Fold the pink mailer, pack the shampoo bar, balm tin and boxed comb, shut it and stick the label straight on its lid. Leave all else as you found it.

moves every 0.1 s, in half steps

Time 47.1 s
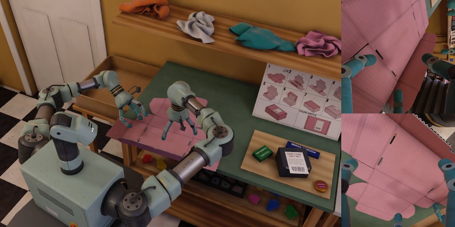C544 R514779515501599513403497526142t500418646i571541647m429541646e547722445 L467791543564556448560421490089t500554647i545474647m455474647e373755531

R512526510495430483500 L472480625468444450500
R509562504503448484500 L469490627475446455500
R506582499508468487500 L474508613480452462500
R503566494508484491500 L494540578489462472500
L513560543493476483500
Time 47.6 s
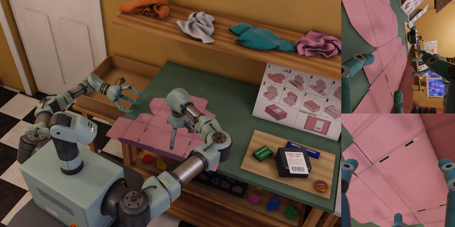C544 R516790517506599515401508491142t500418646i571541647m429541646e547732446 L463790569593523470530407522092t500554647i547473647m454473646e371766527

L518550515
L512524502499494496500
L505506497
hold
R500498498
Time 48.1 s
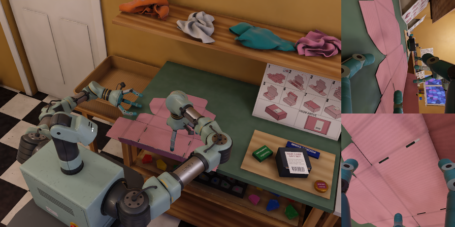C544 R516791517507599516401509490142t500418646i571541647m429541646e547733446 L465797572595518475525407526092t500554647i547473647m454473646e375771526

hold
hold
L501494494
R503498496 L503494492
L503494494
hold
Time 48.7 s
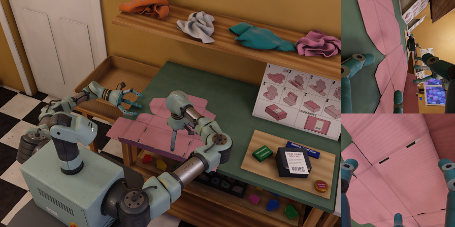C544 R516792517507599516401509490142t500418646i571541647m429541646e547733446 L465797571595519475525407526092t500554647i547473647m454473646e375771526

hold
R500498498
hold
Lt500496499i499501500m498499500
Lt500482499i496502500m491495500
Lm492495501
Lm493496501
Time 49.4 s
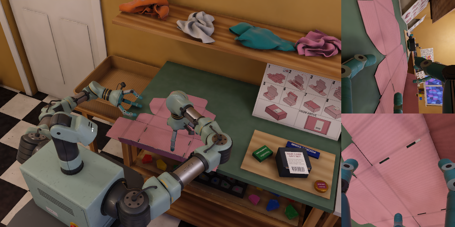C544 R516792517507599516401509490142t500418646i571541647m429541646e547733446 L466797572595519475525407526084t500539646i544475647m447469647e375771526

Lt500495500i498501500m494497501
Lm494497500
Lm494497500
Lm494496500
Lm495497500
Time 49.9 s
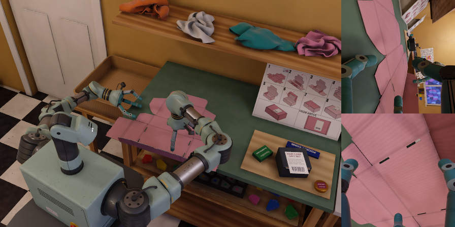C544 R516792517507599516401509490142t500418646i571541647m429541646e547733446 L466797572595519475525407526088t500536646i542475647m438464648e375771526

Lm495497500
Lm494497499
Lm494497499
Lm494497498
Lm495497499
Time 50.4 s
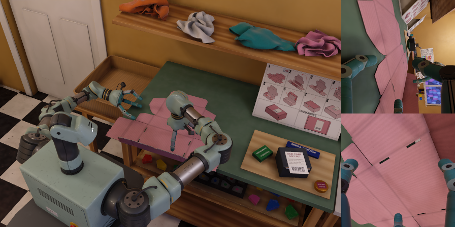C544 R516792517507599516401509490142t500418646i571541647m429541646e547733446 L466797572595519475525407526095t500536646i542475647m430460646e375771526

hold
R503506496502500500500
R509536495507496497500 L501496494
R513564496511494496500
R511564496511494496500 L501496492500498500500
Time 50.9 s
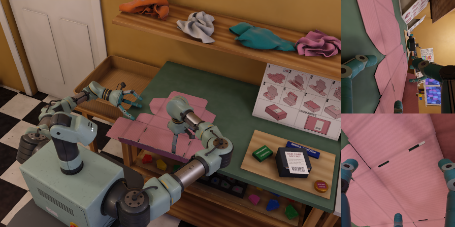C544 R517798517508598519401511488142t500418646i571541647m429541646e548737445 L466797571595519475525407526097t500536646i542475647m427458646e375771526

R507544497
R503526496 L501496492500496500500
R500518498 L501496492
R501516496
L512498490502498500500
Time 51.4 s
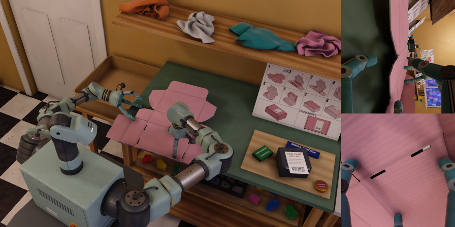C544 R518803517508597521401511487142t500418646i572541646m429541646e548743443 L466796571596519477524407526097t500536646i542475647m427458646e373772525

L544498479
L579498465
L601496459502500500500
L605496460
L598496465502500500500
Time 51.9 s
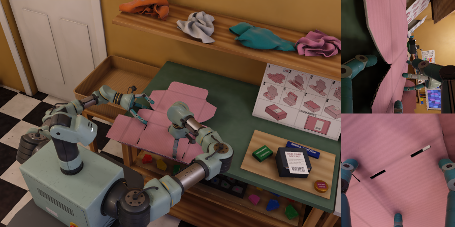C544 R518803517508598520401511487142t500418646i571541646m429541646e548743444 L483797564596519478525406525097t500536646i542475647m427458646e379774524

Rt500500501i499500501 L585498468
L556498480
hold
hold
hold
Ri499500500
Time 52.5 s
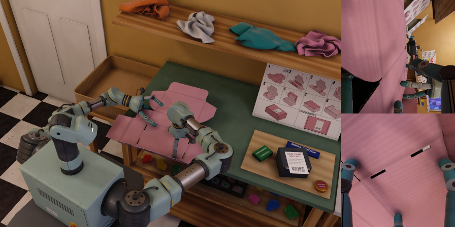C544 R518803517508598520401511487142t500418647i571541647m429541646e548742444 L492797561596519478525406525097t500536646i542475647m427458646e387775524

hold
Rt500500499i498500500
L498498498
hold
Ri498499501
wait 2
R500512500494502501500
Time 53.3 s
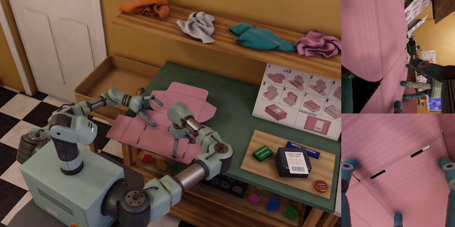C544 R518803517508598520401511487142t500418646i571541646m429541646e548743444 L492797561596519478525406525097t500536646i542475647m427458646e387775524

R500520502485502503500
R499526504479502506500
R497530504478502508500
R497534504479502506500
R496536501479502506500t500500501i497500502 L501496496500502498500
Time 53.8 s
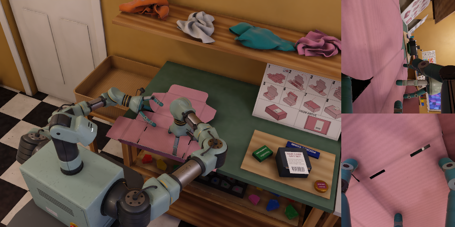C544 R518806518504600507401504487142t500418646i572540646m429541646e543742449 L492797561596519478525406525097t500536646i543475647m427458646e387775524

R496532499485502503500m500499500 L493494495501508492500i499503500
Rt500501501i496501502 L486488489503514482500i497506500
L479474482517522473500i495509500
Ri495502502m500499501 L475462471533526465500i492510499
Ri495502501 L471452456549522464500i488511498
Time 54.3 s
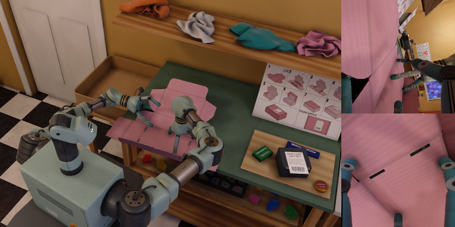C544 R518807518500600500401500487142t500417647i573540647m429542646e541743452 L489794559594509468514402515099t500536646i546475647m427458646e389776524

Rt500502501 L468452441557516467500i485510498
Ri494502501 L468460429564506473500i483507498
L469474423565500477500i484503498
Rt500502500 L474492428558492484500i487497498
Rm499498500 L481504438547488488500i493492499
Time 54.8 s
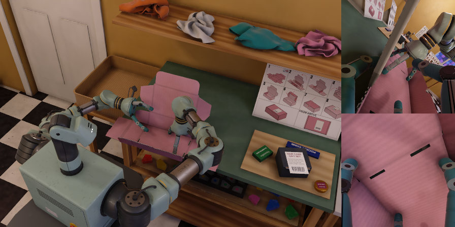C544 R518807518500600500401500487142t500417647i572540646m429542647e541743451 L483787545594505467495405471091t500536647i535480646m427458646e373782520

Rt500503500 L483514446538486492500i500488500
Ri493502502 L486516451534486494500i508488500
Rt500503501 L490512464523490496500i513491500
Ri493502502m500498501 Li512499500
R494524497497502495500 Li505509500
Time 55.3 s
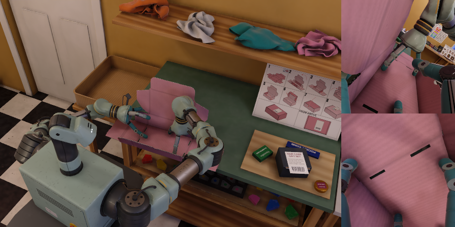C544 R518807518500600500401500487142t500417646i572541646m429542646e541743452 L480789537597507476494414450105t500536646i551465646m427458646e363786514

Rt500503502i493502502 Li496517500
Rm500497501
Ri492502502 Lm500499499
hold
Rt500503501 L500502500
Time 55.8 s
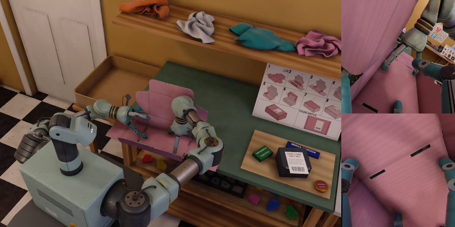C544 R518807518500600500401500486142t500418647i572541646m429541647e541743451 L480789537597507476494414450101t500536646i551477646m427458646e363786514

L502512500
L502522502m499500500
hold
L502516500m498495499
R494526497i492501502m501497500 Lm497490497
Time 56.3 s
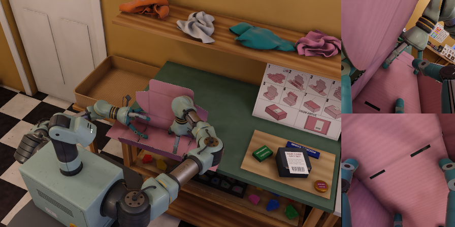C544 R518807518500600500401500486142t500418647i572541646m428541647e541743452 L480791537597507476494413450097t500536647i552481646m430464648e364787514

Lm495484495
Ri491501503 Lm492480492
Rt500504501m503496501 Lm490479490
R496490497496502497500t500510500i489495501m510494501 L502512500
R498438500t500513500i488494500m513493501 L502518500
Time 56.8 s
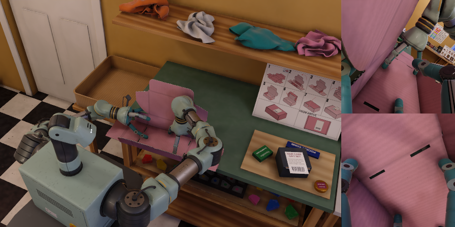C544 R518807518500600500401500486142t500418646i571541646m428541645e540743452 L480791537597507476494413451098t500536647i552481646m430462648e364787514

R509388497500498500500t500513500i490494500m514493501 L500522500
R521356494505492507500t500508500i492494499m511494500 L500524498m494491496
R551372477513482521500t500506500i491494500m511494500 L501526496m492485493
R584402462520470536500t500505500i490494500m511494500 L501526496m490480491
R610440452530460550500t500505500i490494500m511494500 L503526494m490479491
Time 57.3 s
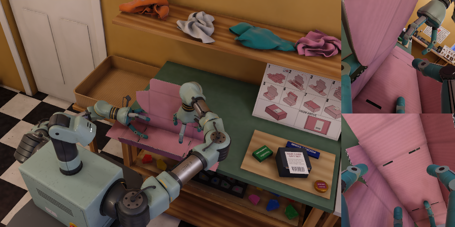C544 R524784516491600504403492477107t500435647i553530647m448530646e547731445 L480792538597507475494413452095t500536647i552482646m432468649e364788514

R622468451537456557500t500507500i490494500m509495500 L503528496
R617498460542454558500t500508500i496498500m505497500 L503530496
R604520474547456557500t500509500i496498500m504498500
R581546502545464546500t500509500i497498500
R559564533541476532500t500503500i492495499m508495499 Lm493485495
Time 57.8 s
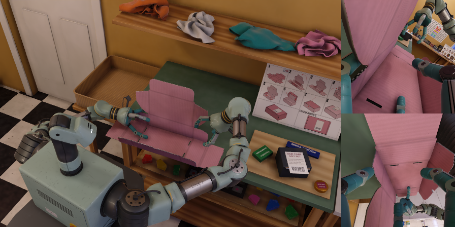C544 R546782509449583522424468443086t500447647i544526647m457525646e557745430 L480793537597508475494413451094t500536647i553483646m433470649e364787514

R533560540529486517500t500514498i477487495m522487495 Lm491479493
R515540529t500503500i500501500m499500501 Lm490479492
Ri505503501m494504501
hold
hold
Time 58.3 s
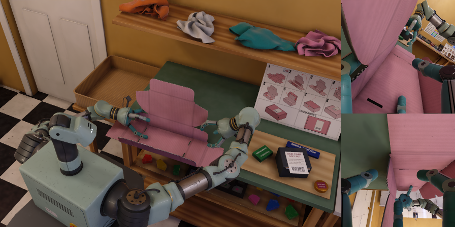C544 R550790515441575529430470435077t500452647i540523647m460523646e553750436 L480793538597508475495413450094t500536647i554484646m434471648e364787514

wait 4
R498500500
hold
hold
hold
R480506509500500502500
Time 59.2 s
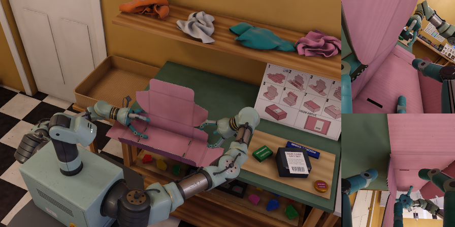C544 R550790515441576529430471435080t500452647i541524647m458524646e553750436 L480793538597508475495413450094t500536647i554484646m434471648e364787514

R461514515497498504500
R445520523495496505500
R442520518495496505500
R443512492
R447506458
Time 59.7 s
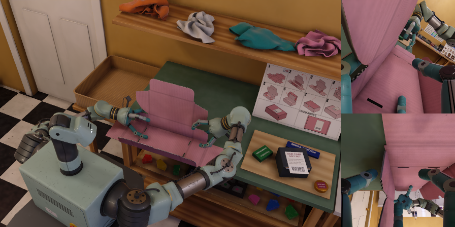C544 R541794518439575526432467434080t500452647i541524647m458524646e551754437 L480793538597508475494413450094t500536647i554484646m433471648e364787514

R444502437
R431500451
R416500479
R408500512
R409500535
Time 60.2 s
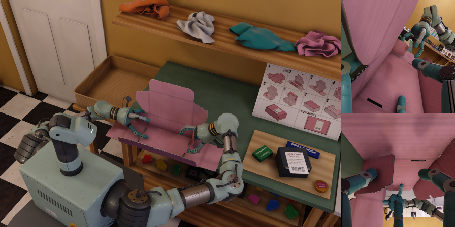C544 R526794511439575526432467434081t500451647i541524647m458524646e556761426 L480793537597508475495413450093t500536647i553484646m434471648e364787514

R417498546e471504548
R429498546e471498550
R452498540
R482498523
R525498486
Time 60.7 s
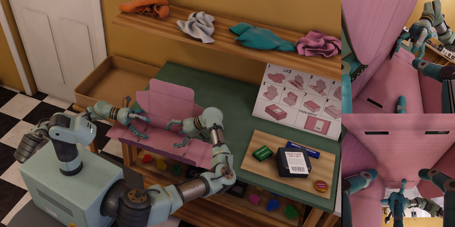C544 R512794519438575526432467434080t500452647i541524647m458524646e551761435 L480793538597508475494413450094t500536647i554483646m434471648e364787514

R561498452
R589496434
R591492433504492499500
R571488433520474491500
R547486431537454484500 L503524496
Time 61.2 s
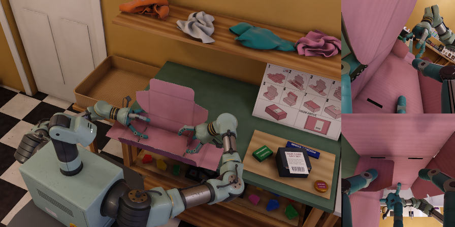C544 R527793508438574526435470430080t500452647i541524647m458524646e557760424 L480793538597508476495413450094t500536647i554483646m434471648e364787513

R529484430548442480500
R525484429552436479500
R523484429552434479500
R518486424548440480500
R496490408531460487500
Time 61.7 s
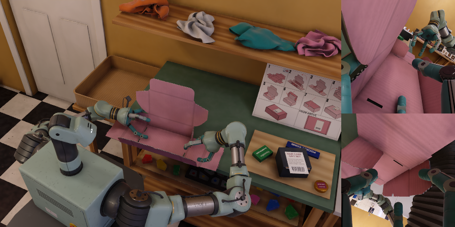C544 R533790494438574526467505406080t500452647i541524647m458524646e561764410 L480793538597508475495413450094t500536647i554483646m434471648e364787514

R469494409
R436498448504494499500
R425498501
R446500543
R479500563
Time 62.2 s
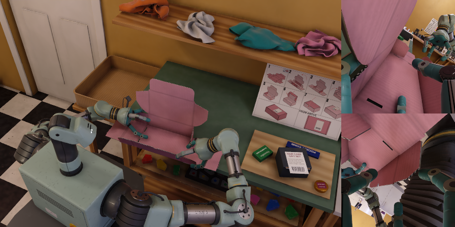C544 R523789485438574526480516403080t500452647i541524647m458524646e562767403 L480793538597508476495413450094t500536647i554483646m434471648e364787514

R504498570
R506498570
R482498566i501499500
R453498561
R426498550
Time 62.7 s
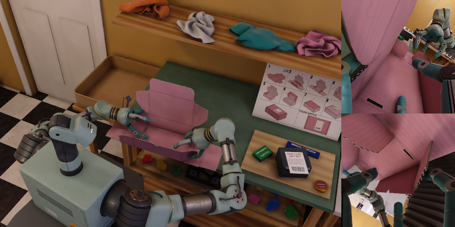C544 R520789499438574525480516403082t500452647i544526647m458524646e558766417 L480793538597508476495413450094t500536647i554483646m433471648e364787514

R413498542i498497500
R413500533
R422500527i496498500
R442500516i495499500
R475500504
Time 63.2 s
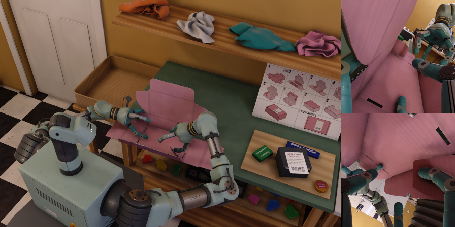C544 R505789506438574525480516403081t500452647i543523647m458524646e553769426 L480793538597508475495413450094t500536647i554483646m433471648e364787514

R529498487
R574496474i498501500
R602494465
R598494465i500502500
R565496475i501501500
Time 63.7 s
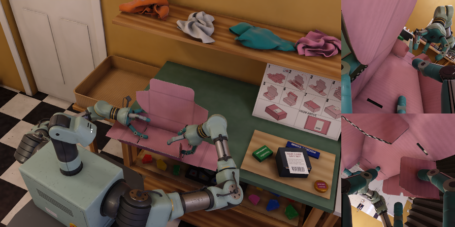C544 R516789501438574526479516403079t500452647i540524647m458524646e556766420 L480793538597508475495413450094t500536647i554483646m433471648e364787514

Ri502501500
R509500495
hold
hold
R500498500
